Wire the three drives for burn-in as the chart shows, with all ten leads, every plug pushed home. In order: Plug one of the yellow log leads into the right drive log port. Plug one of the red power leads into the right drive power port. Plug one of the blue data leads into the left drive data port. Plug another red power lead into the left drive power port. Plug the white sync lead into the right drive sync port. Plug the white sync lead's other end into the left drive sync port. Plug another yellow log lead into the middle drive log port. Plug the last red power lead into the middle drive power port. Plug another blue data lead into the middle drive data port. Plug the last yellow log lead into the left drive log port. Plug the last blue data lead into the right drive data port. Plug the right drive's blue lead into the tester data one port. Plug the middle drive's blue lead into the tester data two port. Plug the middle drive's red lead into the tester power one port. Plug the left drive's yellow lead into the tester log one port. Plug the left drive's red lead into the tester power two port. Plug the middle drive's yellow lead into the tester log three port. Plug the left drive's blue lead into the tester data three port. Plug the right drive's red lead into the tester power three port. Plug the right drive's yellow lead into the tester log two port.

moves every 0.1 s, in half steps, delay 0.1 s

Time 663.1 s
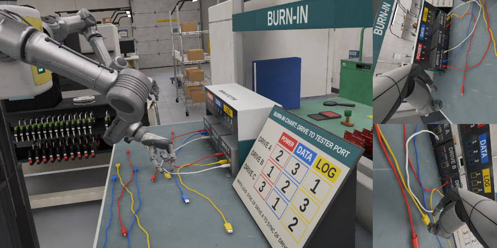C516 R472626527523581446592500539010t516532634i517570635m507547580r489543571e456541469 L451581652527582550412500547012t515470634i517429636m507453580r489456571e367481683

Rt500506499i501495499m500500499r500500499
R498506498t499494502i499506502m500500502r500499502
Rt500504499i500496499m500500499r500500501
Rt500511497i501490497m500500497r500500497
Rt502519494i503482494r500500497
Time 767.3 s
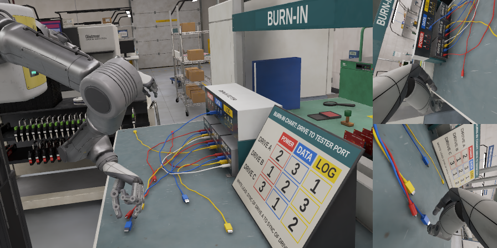C516 R449623450494581442600500490015t515529634i517573635m507547580r489544571e457529418 L447581673527582550412500547015t515471634i517428635m507453580r489457571e333503664

R500526498e499512510
R498520498
hold
R498502498
R498502498502500500500t500501500i500499500
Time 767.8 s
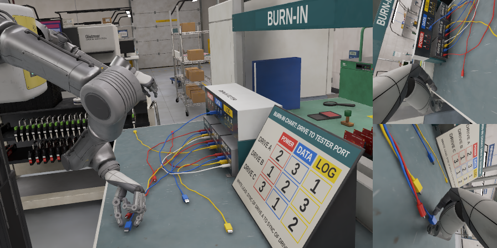C516 R449629449493581441599500489015t515529634i516573635m507547580r489544571e456532420 L447581673527582550412500547015t515471634i517428635m507453580r489457571e333503664

Rt500504500i500496500
hold
Rt501504500i501495500
Ri501494500
Rt501503501i501493500
Ri501493499
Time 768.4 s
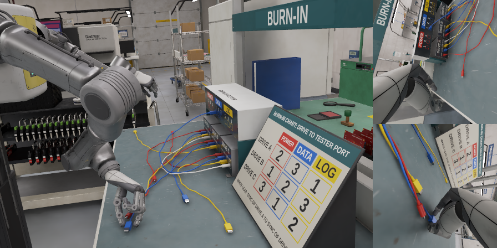C516 R449629450494581442599500489009t516534634i516571636m507547580r489544571e456532420 L447581673527582550412500547015t515471634i517428635m507453580r489457571e333503664

Rt500503500i501491499
Rt501506500i501491499
R498502496t500502500i500498500
Rt501510497i502490497m500500499r500500499
Rt502518493i503482493m500500496r500500497
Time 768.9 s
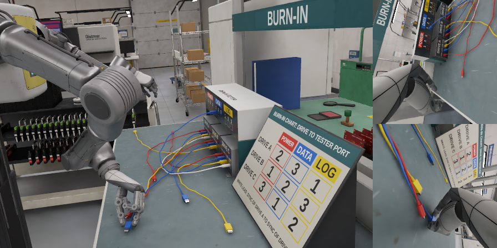C516 R449629450494581442599500489004t516536635i517566636m507547580r489544571e456532420 L447581673527582550412500547015t515471634i517428635m507453580r489457571e333503664

Rt503525490i505475489
Rt502523491r500500497
Rt502524491i503475490m500500497r500500497
Rt503524491m500500497r500500497
Rt503524491i495479491m500500497r500500497
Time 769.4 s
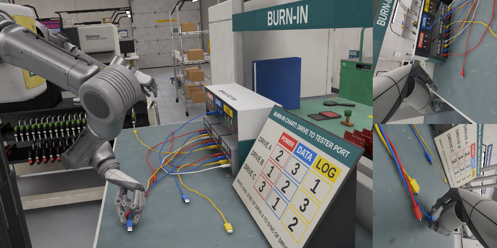C516 R449628449495581441599499489000t517538634i527562635m507547576r489544567e456532419 L447581673527582550412500547015t515471634i517428635m507453580r489457571e333503664

Rt503525490m500500497r500501497
Rt503526490i491483492m500500497r500501497
Rt503526490m500500497r500501497
Rt503527490i495481492m500500497r500501498
Rt502522492i503480492m500501497r500501498
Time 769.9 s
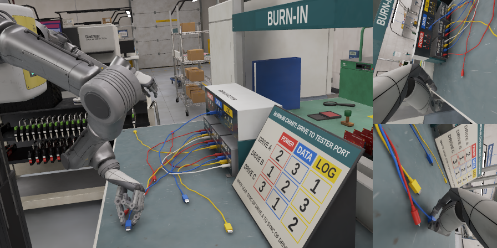C516 R449629450494581442599500489002t516536635i518562635m507548571r489545562e456533420 L447582673527582550412500547015t515471634i517428635m507453580r489457571e333503664

Rt501524491i504477490r500501499
Rt501525490i505476489r500501499
Rt503526490i503477490
Rt503526490
R498494498t502523492i503480492
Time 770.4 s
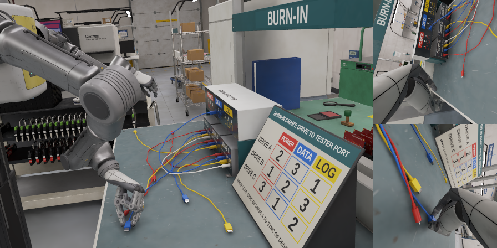C516 R449629449494581442599500489003t516536635i517562635m507549568r489546560e456532420 L447581673527582550412500547015t515471634i517428635m507453580r489457571e333503664

R498484500502498500500t502526490i503478490
R499464508502494500500t502525490
R506444517504488500500t501518494i503484494e516460500
R522424530506480501500t499513496i502489496e527434503
R537418538506476501500t499515495i502486495e529422505
